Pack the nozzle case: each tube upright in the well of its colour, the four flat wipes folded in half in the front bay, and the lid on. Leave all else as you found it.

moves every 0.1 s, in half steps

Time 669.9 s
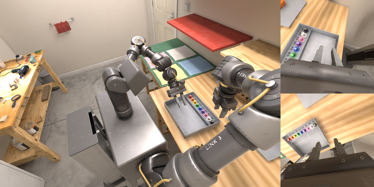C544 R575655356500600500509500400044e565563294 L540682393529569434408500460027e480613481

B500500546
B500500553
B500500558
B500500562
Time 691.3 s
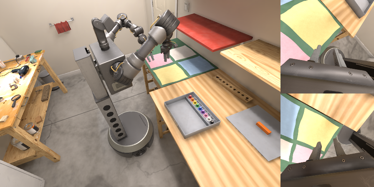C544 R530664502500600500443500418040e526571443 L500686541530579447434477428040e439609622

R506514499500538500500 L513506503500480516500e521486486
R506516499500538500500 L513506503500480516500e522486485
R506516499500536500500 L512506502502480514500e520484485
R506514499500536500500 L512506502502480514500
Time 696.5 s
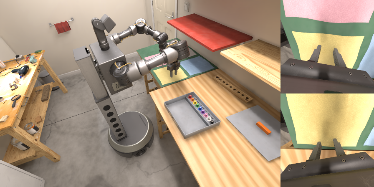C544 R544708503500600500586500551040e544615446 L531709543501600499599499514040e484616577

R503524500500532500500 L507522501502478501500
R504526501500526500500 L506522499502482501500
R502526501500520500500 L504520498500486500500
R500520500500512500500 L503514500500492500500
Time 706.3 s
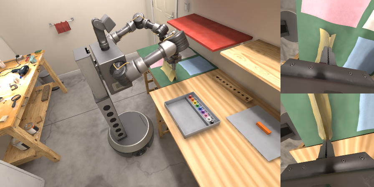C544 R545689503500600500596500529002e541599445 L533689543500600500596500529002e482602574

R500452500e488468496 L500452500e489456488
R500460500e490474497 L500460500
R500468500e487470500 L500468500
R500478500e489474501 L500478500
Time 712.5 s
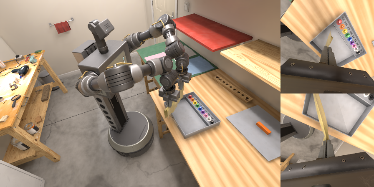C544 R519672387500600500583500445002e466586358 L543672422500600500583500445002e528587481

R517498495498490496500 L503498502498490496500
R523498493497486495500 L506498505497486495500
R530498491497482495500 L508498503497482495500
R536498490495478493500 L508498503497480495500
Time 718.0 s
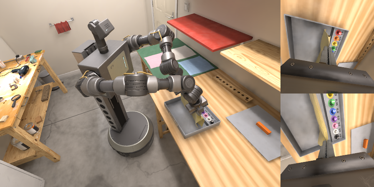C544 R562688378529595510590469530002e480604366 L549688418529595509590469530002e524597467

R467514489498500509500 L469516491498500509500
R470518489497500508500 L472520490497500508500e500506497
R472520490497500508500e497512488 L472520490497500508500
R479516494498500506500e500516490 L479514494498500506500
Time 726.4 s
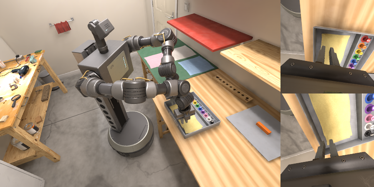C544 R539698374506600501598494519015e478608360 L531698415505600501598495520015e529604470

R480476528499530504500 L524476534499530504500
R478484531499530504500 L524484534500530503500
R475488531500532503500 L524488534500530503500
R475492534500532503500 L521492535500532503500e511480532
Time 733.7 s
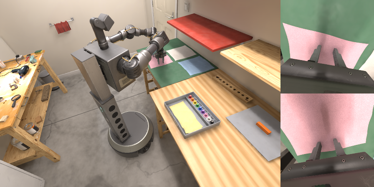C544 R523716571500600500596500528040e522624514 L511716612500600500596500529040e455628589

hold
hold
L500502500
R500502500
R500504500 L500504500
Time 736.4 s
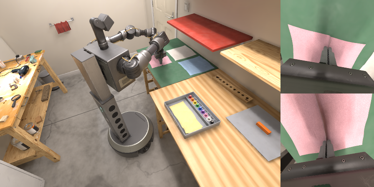C544 R522717572500600501596500529002e523624514 L511717612500600500596500529002e456629588

hold
L500506500
R502504501
hold
hold
hold
L500504500
hold
hold
L500506500
hold
hold
L500504500
R502506501
L500506500
R502504501
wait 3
L500504500
hold
hold
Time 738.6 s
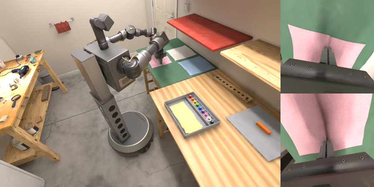C544 R522717572500600501596500529002e522624514 L511717612500600500596500529002e456629588

L500506500
hold
hold
L500504500
R502506501
L500506500
R502504501
hold
hold
hold
L500504500
hold
hold
L500506500
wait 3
R502506501
L500504500
hold
hold
R503502500 L500500500
R501496498 L498496499
R501486498 L498486499
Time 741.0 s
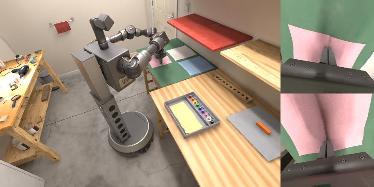C544 R523716572500600501596500529002e523624513 L511717612500600500596500529002e455628589

R500476500 L498474499
R498464499 L498462499
R500454497 L500454497500498500500
R501446496500498500500 L498446496
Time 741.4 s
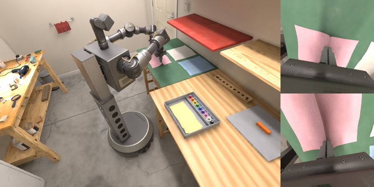C544 R523709571500600501596500529002e523619512 L511709612500600500596500529002e454623590

R502440497 L499440494
R501436496498498499500 L498436496500498500500
R500436497 L498436496
R501436496500496500500e492442491 L497436495500498500500
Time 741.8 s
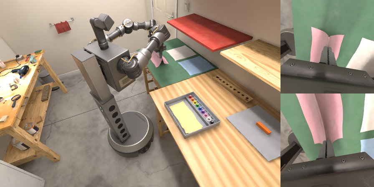C544 R523696571501600501595499530002e523611511 L511696611500600500595499530002e453614590

R502440494e492440488 L496440492499496502500
R506444489499494502500 L496444486499492502500e492458494
R508454483499490502500 L493454477500490500500e483452502
R511464476500484500500 L489464468500486500500e474454510
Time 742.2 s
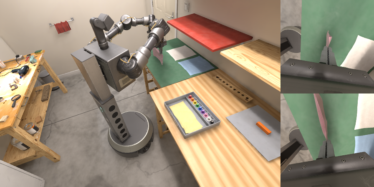C544 R524684568500600500594500535002e523600508 L510684608500600500594500535002e451605590

R511472470500480500500 L487472462500482500500e477460510
R513476467500478500500 L486476456500478500500e478464508
R515480466500478500500 L486478450500478500500e481468505
R516480467500478500500 L486480450500478500500e482472503
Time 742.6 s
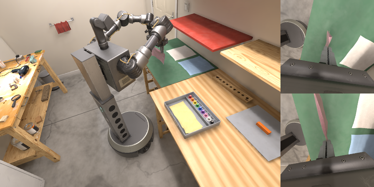C544 R526680563500600501588500547002e528594501 L507680601500600500588500547002e446597591

R515480468500478500500 L485480448499476502500e484474500
R513480467500478500500 L485480448499476502500e487472497
R513480467499478502500 L485480448500478500500e490476497
R515480468500478500500 L487480449500478500500e489476494
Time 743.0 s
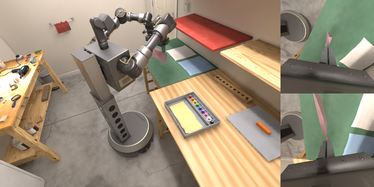C544 R530675555500600501578500562002e531589494 L504675588500600501578499563002e443591591

R512482472500478500500 L487480449497478500500e492474491
R509482476500480500500 L489482456497480500500e495478491
R508486481498484499500 L492488465500486500500
R504492488498490499500 L496492476500490500500
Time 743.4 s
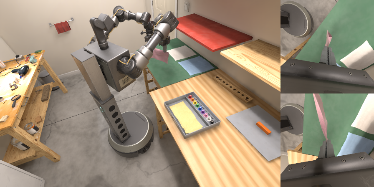C544 R532671550500600501568499573002e533586489 L502671579500600500568500573002e441587589

R503494492500494500500 L497496485
L498498493
hold
hold
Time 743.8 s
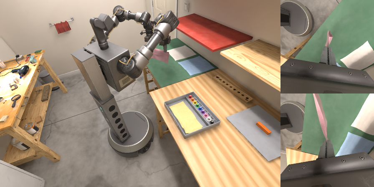C544 R533670549500600501566499575002e534585487 L501670577500600500566500575002e441586589

L500500500500498500500
hold
L500500500
hold
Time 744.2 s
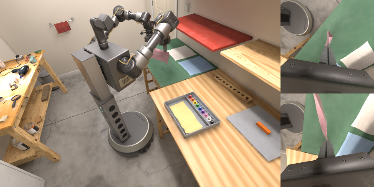C544 R533671549500600501566499575002e534585487 L501670577500600500566500575002e442587589

hold
hold
hold
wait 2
B500500495
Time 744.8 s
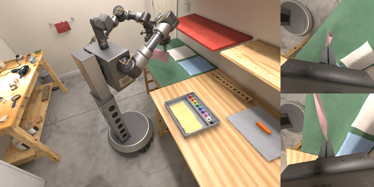C544 R533671549500600501566499575002e534585487 L501670577500600500566500575002e442587589

B500500487
B500500477
R502500497 L502500497 B500500469
B500500461
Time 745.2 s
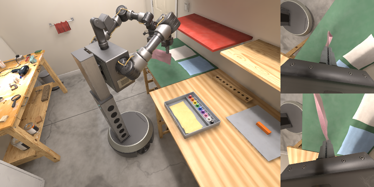C544 R538671539500600501572499570002e534585480 L509671570500600500571500570002e449587587

B500500454
R500500497 B500500446
L500498497 B500500440
L501498496 B500500435
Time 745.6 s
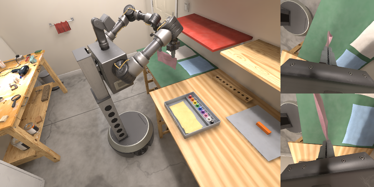C544 R547671517500600501582500557002e534585460 L524670552500600500582500557002e466587580

L500500497500502500500 B500500429
L501500498 B500500425
B500500422
B500500419
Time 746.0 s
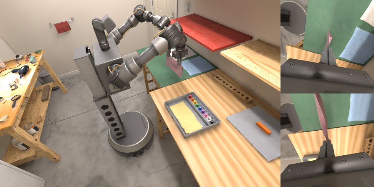C544 R554671485500600501593500537002e529585433 L539671524500600500593500537002e488587564

R500498497 B500500417
B500500416
B500500418
B500500417
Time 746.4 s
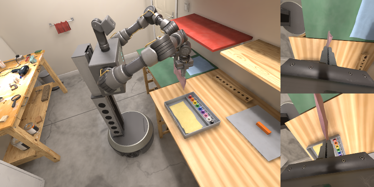C544 R553671448500600500599500513002e515585405 L548671491500600500599500512002e509587542

B500500420
R499500502 B500500422
B500500427
B500500431
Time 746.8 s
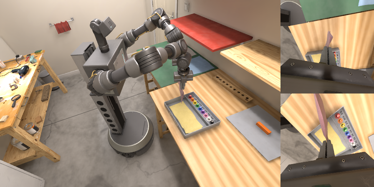C544 R543671417501600500599500490002e497585383 L548671459500600500599500489002e522587518

B500500435
B500500442
L499500502 B500500448
B500500455
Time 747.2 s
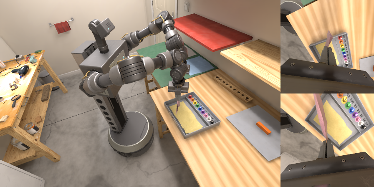C544 R532671395501600500596499473002e479585369 L544671436500600500596500473002e529587497

R500500503 L500500503 B500500463
B500500472
R502498504 B500500479
L500500503 B500500488
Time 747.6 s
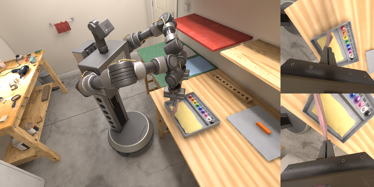C544 R526671386501600500594499465002e469585363 L541671425500600500594500465002e530587486

L502498504500498500500
R502500501
L500500503
hold
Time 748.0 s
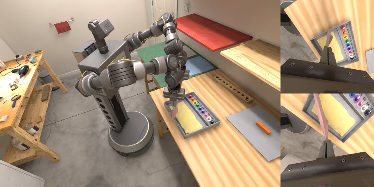C544 R526671386501600500594499465002e469585363 L541671425500600500594500466002e531587485

hold
hold
hold
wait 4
R504500498500498500500 L502500501500498500500
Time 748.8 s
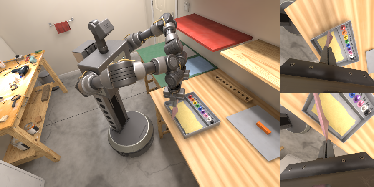C544 R526671386501600500594499465002e469585363 L541671425500600500594500466002e531587485

R510500497500494497500 L503500500500496497500
R521500496498490496500 L507500501498490496500
R529498492497486495500 L508498499498486493500e496492502
R536498493498484493500 L513498500498482493500e490484500
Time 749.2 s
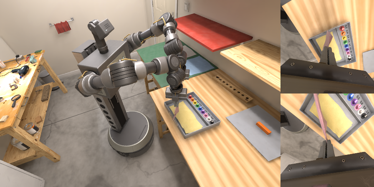C544 R529671385503600500595497470002e470585365 L542671425502600499596498471002e531586486

R542498492499480492500 L514498498498480493500e492488497
R543500491497480490500 L514498496499480492500
R546500490497480490500 L514500496499480492500
R545500492499478492500 L514500496499480492500
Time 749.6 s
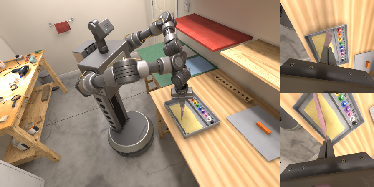C544 R539670383509600499599491486002e473587368 L545670425509600499599491486002e529585485

R543498494499478492500 L515498497499478492500
R542498495500480490500 L514498496499478492500
R543498494500480490500 L512498494500480490500
R545498495500480490500 L512500494500480490500
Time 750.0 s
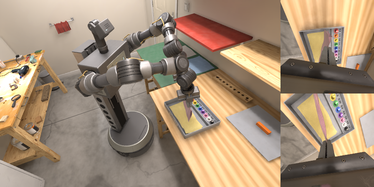C544 R548670381516599501599484501002e475589371 L548670424515599500599485502002e528585482

R545498495500480490500 L513500493500480490500e484494482
R544500496499478492500 L515500494499480492500e479488478
R544500496500478490500 L513498493502480491500e480492477
R545498498502480491500 L513498493502480491500e486502473
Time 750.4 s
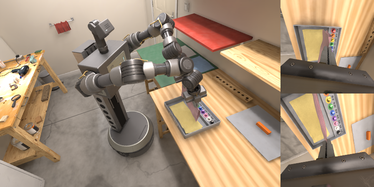C544 R558670381522598504596478517002e479592374 L551670422522598504596478517002e525584478

R544500496502482491500 L513502490502480491500e487508472
R540510498502482491500 L515508494502482491500
R534518502502486491500 L514518496502486494500
R524528501502492494500 L512528497501490496500
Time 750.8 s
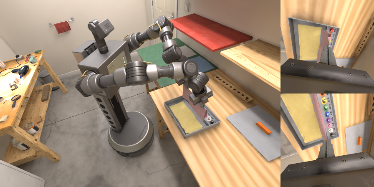C544 R566672380527596509592472529002e482598378 L554672421526596508592473529002e523587473

R516536502 L510536500501496496500
R510536503500500497500e510532497 L508536503
R508528503500500497500e507528495 L508528503
R502518501e505522497 L505518504
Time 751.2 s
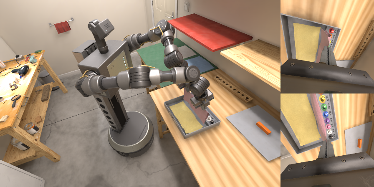C544 R569679381528595510591470530002e484605377 L556679421528596509591471530002e525591471

R502510501 L502510501
hold
hold
hold
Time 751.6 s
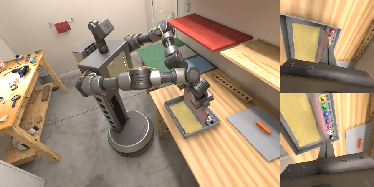C544 R569680381528595510591470530002e485606378 L556680421528596509591471530002e525592471

hold
hold
hold
hold
hold
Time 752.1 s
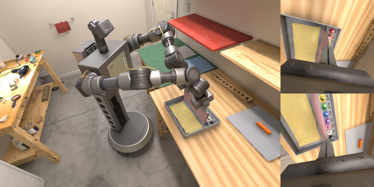C544 R569680381528595509591470530002e485606378 L556680421528596509591471530002e525592471

R500504500 L500504500
R500508500 L500510500
R500516500 L500516500
R498522499 L498522499
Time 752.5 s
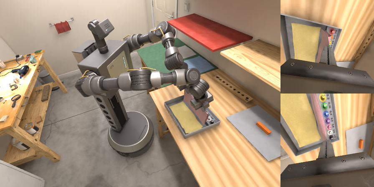C544 R569683381528595509591470530002e485607377 L556683421528596509591471530002e526593471

R492526497 L492526497
R485526493500500503500 L485526493499500502500
R478526493 L476526491
R473524492499500504500 L475524490499500504500
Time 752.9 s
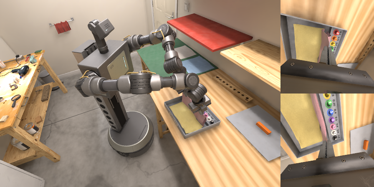C544 R567688380527596509591471530002e484609374 L554688420527596509591472530002e526597470

R473524492499500504500 L475524490499500504500
R475524490498500506500 L475524493498500506500
R475526490498500506500 L475526493498500506500
R475526493498500506500 L475524493498500506500e498508493
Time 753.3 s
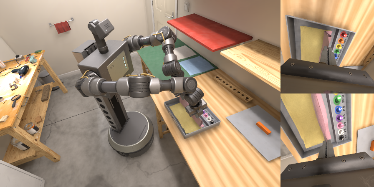C544 R561693378523597508592475530002e483610370 L548693418523597508592476531002e527601468

R473524492498500506500 L473524492498500506500e497510490
R473524492498500506500 L473524492498500506500
R475526490498500506500 L473526492498500506500
R476526491498500506500 L476526491498500506500
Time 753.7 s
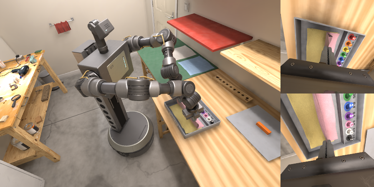C544 R555699376519598507593480530002e482611367 L542699416519598506593480531002e527603467

R476524491498500506500 L476526491498500506500
R475524493498500506500 L473526492498500506500
R473526492498500506500 L473526492498500506500
R473526492498500506500 L476526491498500506500
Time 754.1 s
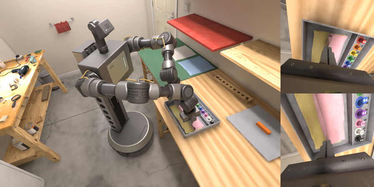C544 R550704374515599505594484531002e481613364 L537704414515599505594484531002e527608466

R475526493498500506500 L476526491498500506500
R476524491499500504500e497516488 L476524491499500504500
R478522493499500504500e496516486 L477522494499500504500
R481520495499500504500e496514489 L481518495499500504500
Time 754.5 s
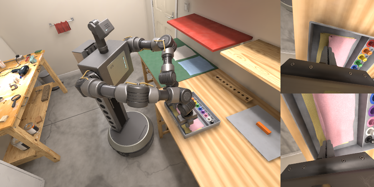C544 R545710372511599504594488531002e480616361 L532710413511599504594489531002e527612464

R485514496 L485514496
R492508497499500502500 L492508497499500502500
L497504498
hold
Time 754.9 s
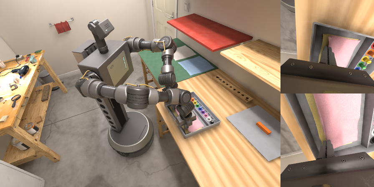C544 R543712372510599503595489531002e479617360 L530712412510599503594490531002e527614464

R499500502
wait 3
R500500500500500500513 L500498500500500500513
hold
hold
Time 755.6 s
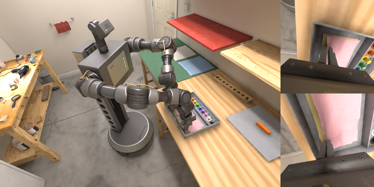C544 R543712372510599503595489531007e479617360 L530712412510599503594490531014e527614464

hold
L499500502
hold
hold
L500500500
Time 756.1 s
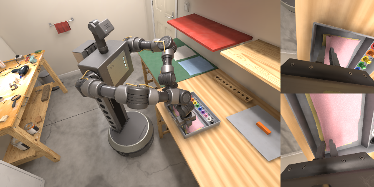C544 R543712372510599503595489531015e479617360 L530712412510599503594490531015e527614464

R500496500 L500498500
R500490500 L500492500
R499480502 L498480499499500502500
R497468500500500503500 L497468500
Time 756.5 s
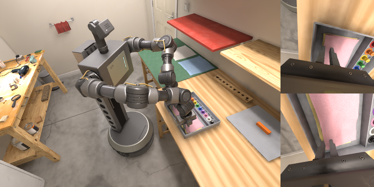C544 R543709372510599504595489531015e479616360 L530709412509600503594491531015e527612464

R496458502499502504500 L500458503500502503500
R495452503498506503500 L504452508500506503500
R493452509499512504500 L509452515499512504500e507458526
R488462516499520504500 L514462524498520506500
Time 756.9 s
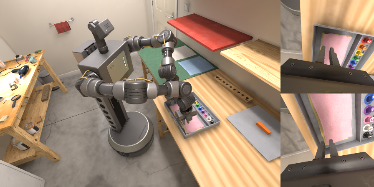C544 R542699373507600502597493524015e479610361 L531699414507600502597493525015e528605468

R483472522499526504500 L522472530499526504500
R480480525499528504500 L524480534499530504500
R478484528500530503500 L522484533499530502500
R475490531500530500500 L521488532500530500500
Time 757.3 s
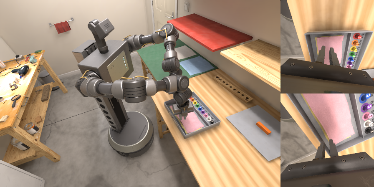C544 R537695379505600500600495503015e478607361 L536695421505600500600495504015e532600477

R474492533500530497500 L518492532501530498500
R471492533500530497500 L516492531500530497500
R473492534501532498500 L519492531500530497500
R475492538501530498500 L518492529500530497500
